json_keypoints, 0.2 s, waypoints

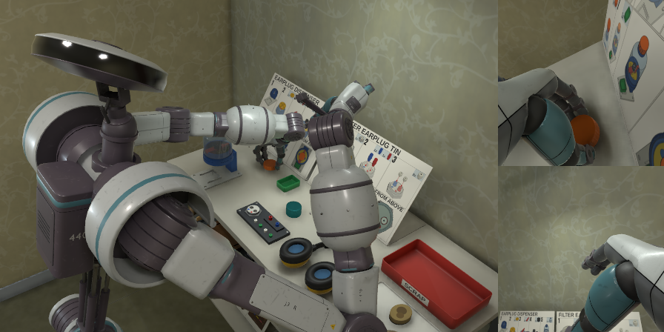R 642 -70 561, 39 74 -55, 89 -15 43, 119, tips 21 -14 152, 30 130 154, 6 130 155. L 816 402 34, 1 0 -100, 23 -97 0, 46, tips 21 -25 153, 35 -90 154, 9 -91 154. Camera -253 -874 1193, 49 65 -58, 80 -60 0
{"right": {"points": [594.4, -158.9, 626.6, 580.0, -59.7, 530.7, 703.4, -81.0, 590.9], "thumb": [21.3, -13.6, 151.9], "index": [29.9, 129.6, 153.6], "middle": [5.8, 130.3, 154.5]}, "left": {"points": [814.4, 402.0, 154.0, 823.0, 370.4, 34.0, 808.1, 434.2, 34.0], "thumb": [21.5, -24.5, 153.0], "index": [34.7, -90.1, 154.4], "middle": [9.2, -90.9, 154.1]}}

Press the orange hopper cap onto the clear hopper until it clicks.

{"right": {"points": [593.9, -158.6, 626.3, 579.5, -59.4, 530.4, 703.0, -80.8, 590.6], "thumb": [21.2, -13.5, 151.9], "index": [30.0, 129.5, 153.6], "middle": [5.7, 130.2, 154.5]}, "left": {"points": [805.4, 407.3, 190.6, 808.4, 381.8, 70.7, 803.9, 432.2, 70.5], "thumb": [24.5, -59.7, 142.9], "index": [32.1, -70.8, 149.5], "middle": [8.5, -72.3, 148.2]}}
